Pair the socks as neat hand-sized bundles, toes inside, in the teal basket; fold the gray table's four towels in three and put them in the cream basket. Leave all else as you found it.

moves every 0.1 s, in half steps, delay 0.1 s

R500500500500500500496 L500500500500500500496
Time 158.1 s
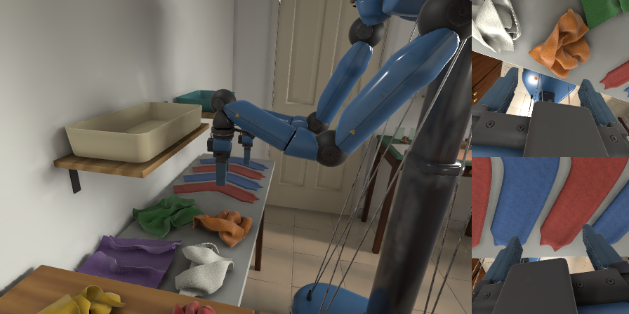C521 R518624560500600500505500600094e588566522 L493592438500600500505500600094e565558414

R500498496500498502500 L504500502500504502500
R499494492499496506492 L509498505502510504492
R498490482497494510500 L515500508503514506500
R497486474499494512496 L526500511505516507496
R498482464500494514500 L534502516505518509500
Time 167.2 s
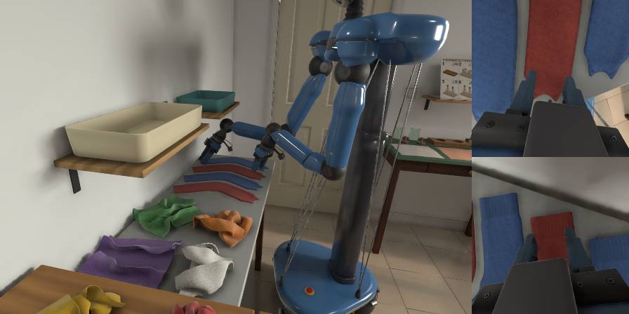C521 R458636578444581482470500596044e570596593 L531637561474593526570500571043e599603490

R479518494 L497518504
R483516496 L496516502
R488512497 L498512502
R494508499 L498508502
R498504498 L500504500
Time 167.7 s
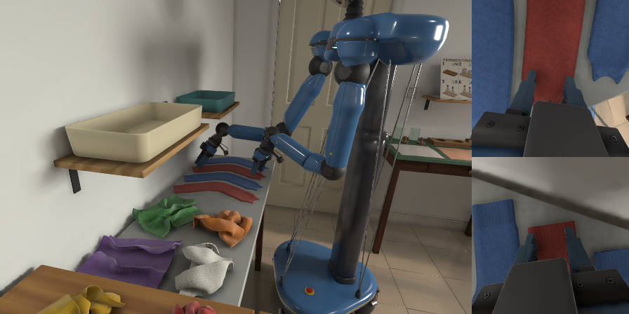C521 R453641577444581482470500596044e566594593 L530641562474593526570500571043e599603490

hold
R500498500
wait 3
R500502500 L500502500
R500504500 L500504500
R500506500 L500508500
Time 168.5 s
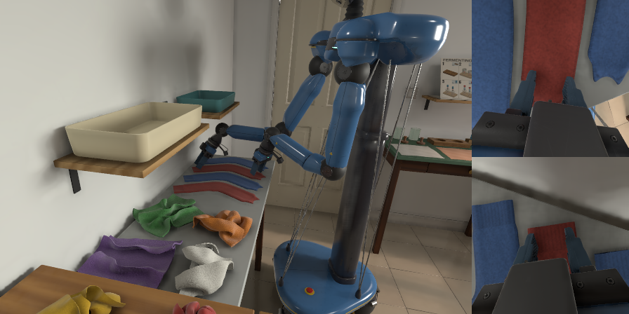C521 R453641577444581482470500596044e566594593 L530642562474593526570500571043e599603490

R500510500 L500510500
R500510500 L500510500
R500510500 L500508500
R500508500 L502508500
L502506500
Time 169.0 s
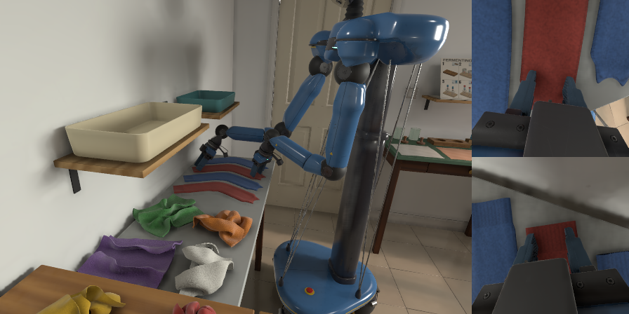C521 R453644577444581482470500596044e566594593 L530644562474593527570500571043e599603489

R502504500
hold
hold
R500504500500500500490 L500504500498500500490
L500504500498500500490
L500504500500500500490
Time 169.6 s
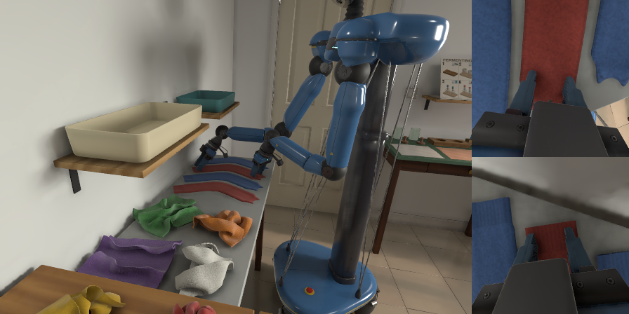C521 R453644577443581482470500596043e566594593 L530644562473593526570501571043e599603489

hold
hold
hold
R502504500500500500490 L500504500500500498490
R500504500500500500490 L500504500500500498490
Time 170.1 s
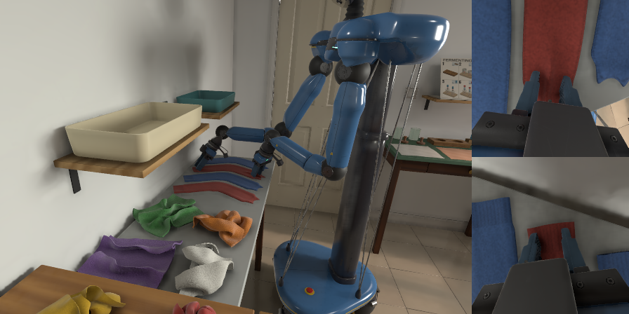C521 R453644577443581482470500596027e566594593 L530644562473593526570500571026e599603489

R500504500 L500504500500500500503
hold
hold
R500504500500500498490 L500504500500500500492
R500504500500500498490 L500504498500500500490
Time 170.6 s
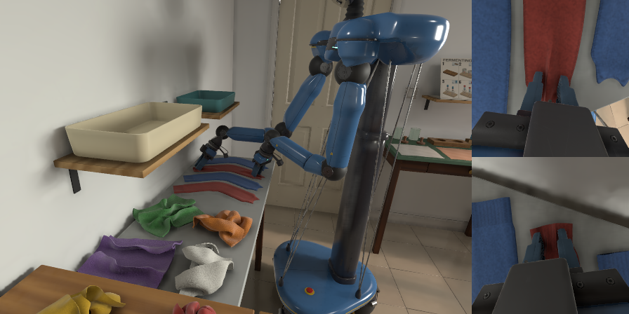C521 R453644577443580482470500596017e566594593 L530644562473593526570500571026e599603489

R500504500500500500503
hold
hold
hold
R500504500500500498491 L502504500498500498492
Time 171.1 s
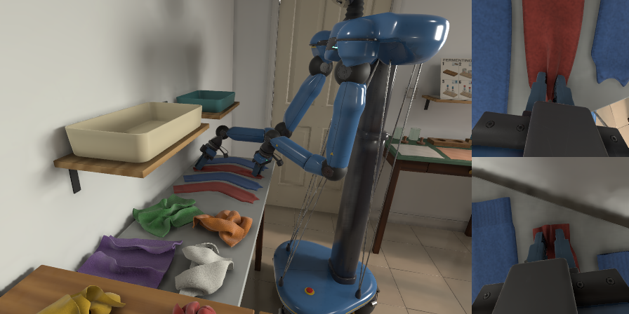C521 R453644577443580482470500596017e566594593 L530644562473592527570500571016e600603489

hold
L500504500
hold
hold
hold
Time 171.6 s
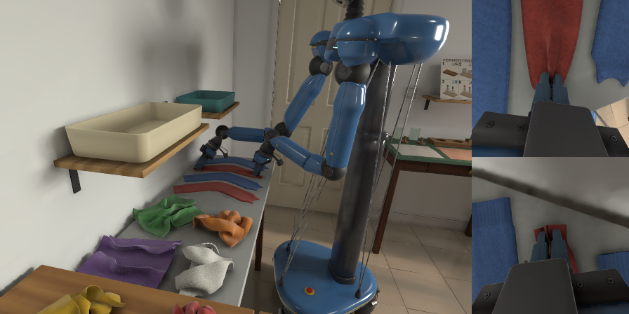C521 R453644577444581482471500596007e566594593 L530644562473593526570500571007e599603489

R500504500500500500495 L500504500500500500495
hold
hold
hold
R502496498500500502500 L502494498
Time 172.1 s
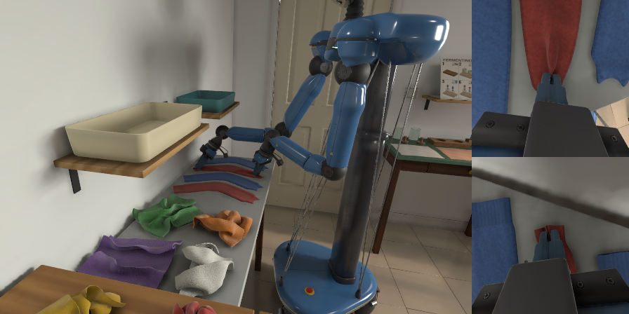C521 R453643577443580482471500596003e566594593 L530644562473593526570501571003e599603489

R502484496498500504500 L503484496502500502500
R501468494497500508500 L505470493
R505458491497500510500 L507460491502500502500
R505454489497500510500 L506456487502500502500
R505456487497500508500 L506458485502500504500
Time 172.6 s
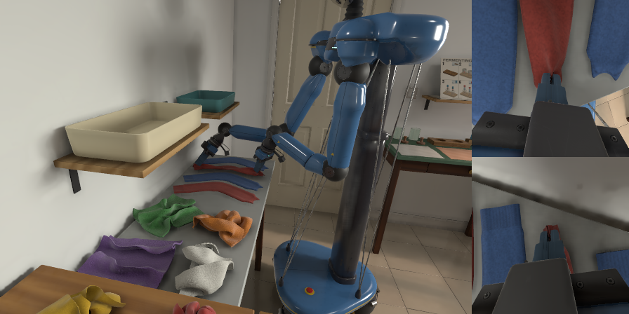C521 R454634575437575481471500596003e570596593 L531635560471591528570500571003e601603488

R502462482497498508500 L506462481502500504500
R499468476497498508500 L503466475502500502500
R496470468499500506500 L500470468502500502500
R495470460499500506500 L499472460502500502500
R495476456499500506500 L499478456
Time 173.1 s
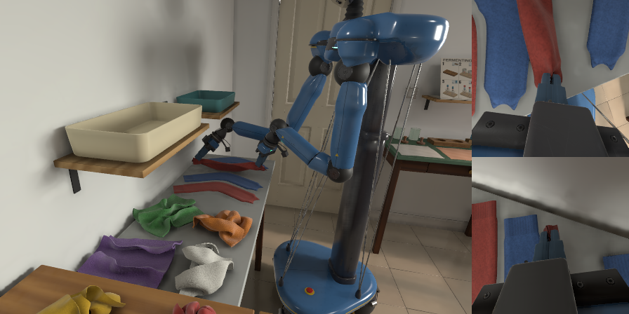C521 R454626568433571479470500595003e571597591 L532626552469590530570500571003e605603484

R495484456498500504500 L497486456
R493492457 L493492457
R489498457 L491498457
R489500455 L489502455
R488500451 L488500451
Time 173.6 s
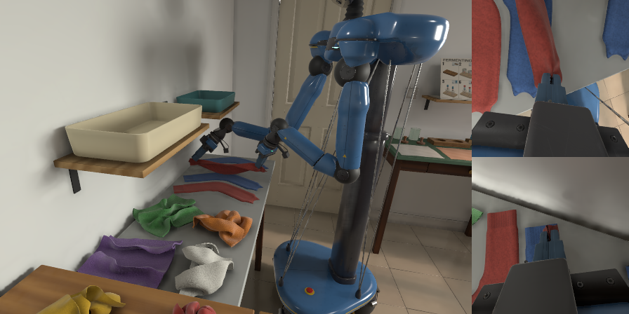C521 R451624556432570479470500595003e568595587 L530625540469590530570500571003e610603482

R488498449 L488500449
R488500449 L488502449
R488500449 L488502449
R488502451 L488500451
R489500457 L489500455
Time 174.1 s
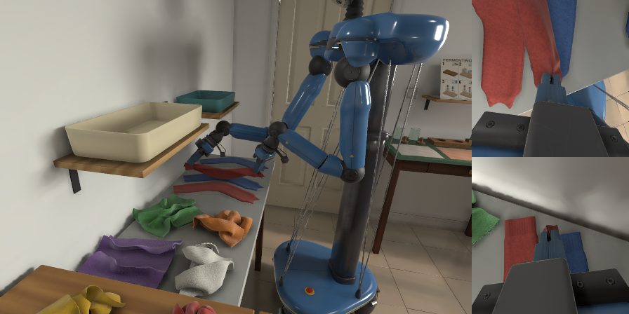C521 R447624540432570479470500595003e563591580 L526625524469590530570500571003e614602483

R491500459 L489500459
R492500465 L490500465
R492500471 L493500473
R496498480 L496500480
R499500488 L497500488
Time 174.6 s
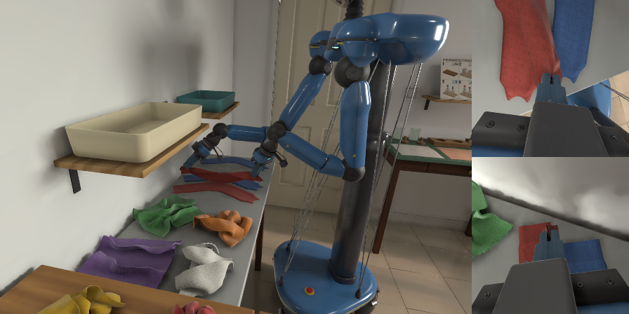C521 R445624532432570478470500595003e559588576 L524625517469590530570500571003e615602485

L499500494
R498498498
hold
hold
hold
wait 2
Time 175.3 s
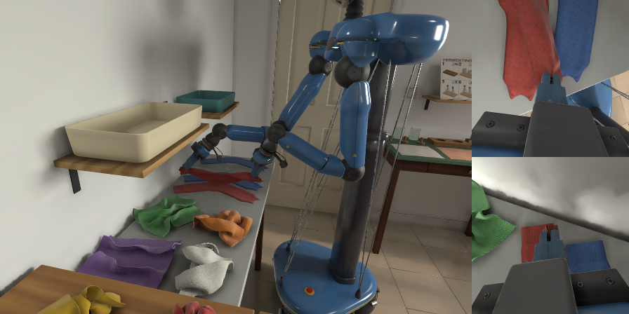C521 R445624532432570478470500595003e559588576 L524625516469590530570500571003e615602485

R500504498500500498500 L498504498
R497510494502500496500 L495510495
R495516489502500496500 L493516491
R494522487502500496500 L492522487498500498500
R492526483502500496500 L490526483
R492526483503500494500 L488526483498500498500
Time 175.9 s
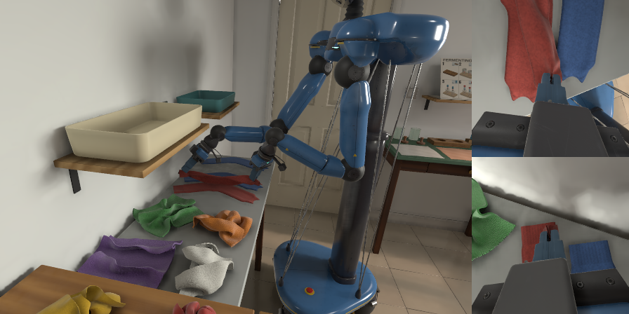C521 R444629529434573479470500595003e555585573 L521630513470591529570500571003e614602486

R492524483501500494500 L490524485
R494522485501500494500 L492522485498500498500
R494520485502500496500 L492520485
R494520485502500496500 L492520485498500498500
R494520485502500496500 L492520485
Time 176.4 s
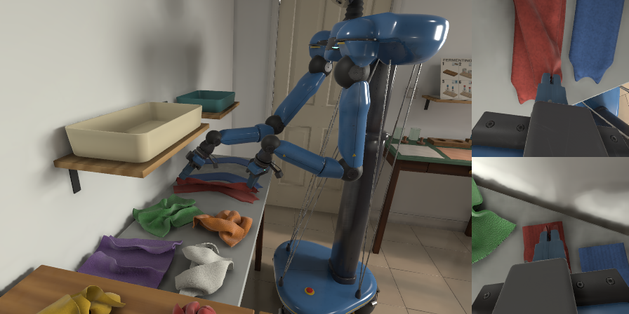C521 R442636524438576481470500596003e549579569 L519637509471592528570500571003e613603487

R494518485502500496500 L492518487
R497516488502500496500 L493516489500500498500
R497514490502500496500 L495514491498500498500
R499512492 L497512492
R501510494502500496500 L499512494
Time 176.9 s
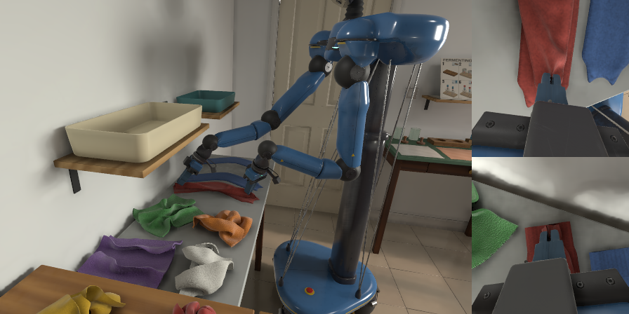C521 R440640521441579482471500596003e544572565 L517641506473592527571500571003e612603487

R500510496 L500510496
R500508496 L500510496
R500508498500498498500 L500508496
R500506498 L500504498500500498500
hold
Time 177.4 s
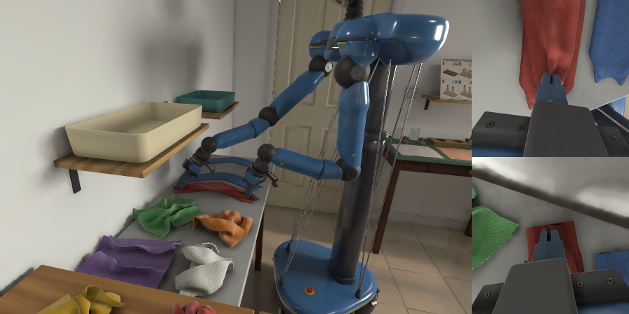C521 R440643520443580482470500595003e541568564 L517643505473592527571500571003e611603488

hold
hold
R500502500500500500518 L500500500500500500519
hold
hold
R500500500
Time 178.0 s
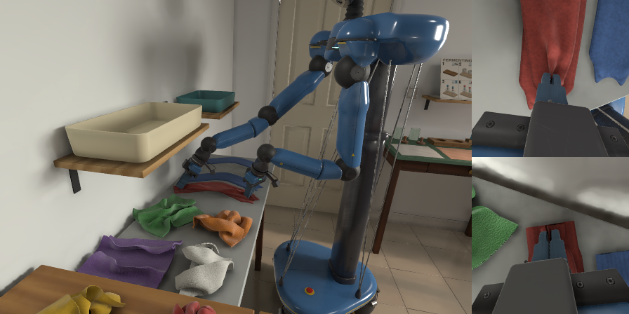C521 R440643520443580482470500595021e541568564 L517643505473593527571500571018e611603488

hold
hold
R500500500500500500522 L500500500500500500522
hold
hold
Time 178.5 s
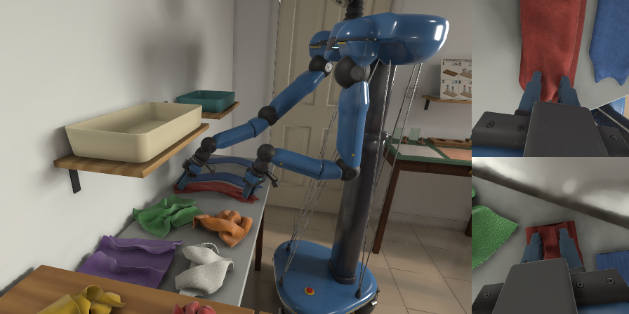C521 R440643520443580482470500595042e541568564 L517643505473593527571500571043e611603488

hold
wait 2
R502488500 L500502500
R504478502
R506470501 L502504500
R508464503 L502504500
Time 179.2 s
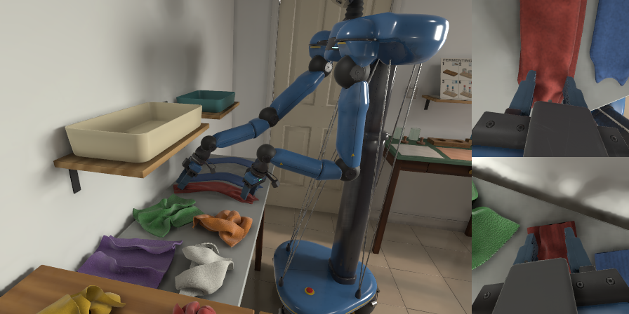C521 R441640520443580482470500595043e544572565 L517644505473593527571500571044e611603488

R513468506 L500504500
R520476512
R533482520500498500500
R546484529500494500500
R557486539502492498500
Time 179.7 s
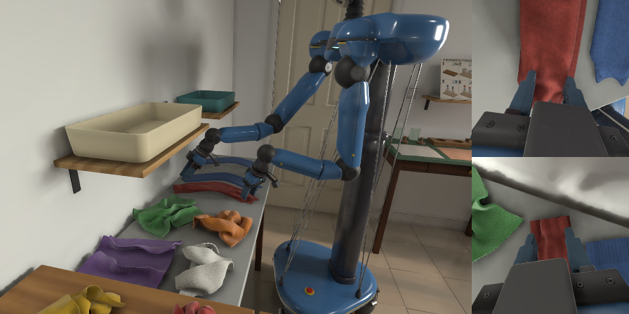C521 R447632524443580481469500595043e554583571 L517644505473592527571500571044e611603488

R566488548502492498500
R573490552500492500500
R573492556500490500500
R569492556500490498500
R563492557500492498500
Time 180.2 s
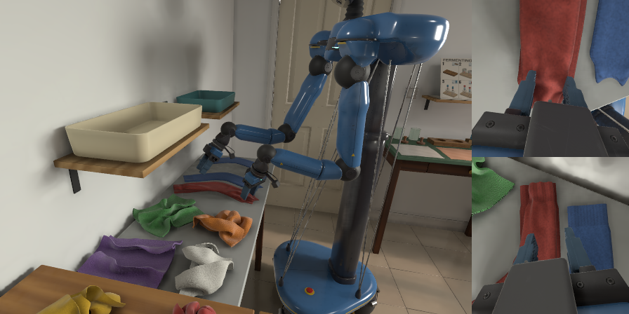C521 R467629538446580476460500592043e573596582 L517644505473592527571500571044e611603488

R555494556502494498500
R549496557502494498500
R545496559502494498500
R546496565502494498500
R547496569502496498500
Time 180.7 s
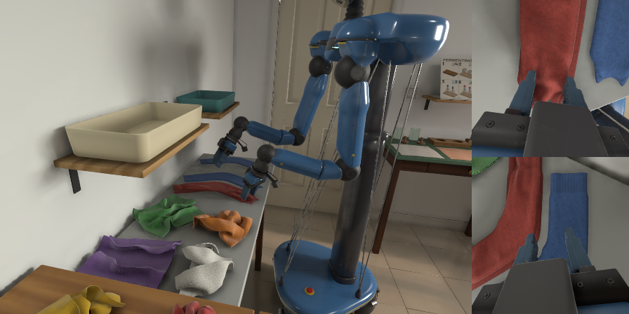C521 R483627556449582474454500589043e587601591 L517644505473592527571500571044e611603488

R549496571502496496500
R547494573502496496500
R545496575502496498500
R545496575502496498500
R545496571502496498500
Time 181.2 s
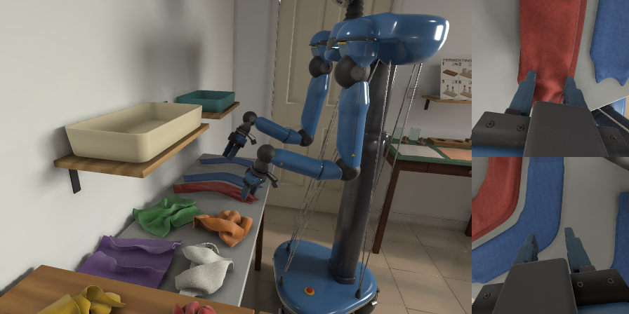C521 R495625574451583472451500587043e600603595 L517644505473592527571500571044e611603488

R540498568502496498500
R536498564502496498500
R533496558502496498500
R531498555
R524500545502498498500
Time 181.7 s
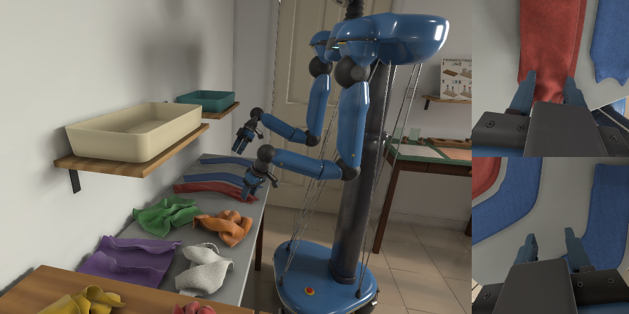C521 R507624593454584471447500585043e607603595 L517644505473592527571500571044e611603488

R518498536
R513498525
R508500515500500498500
hold
R500500502
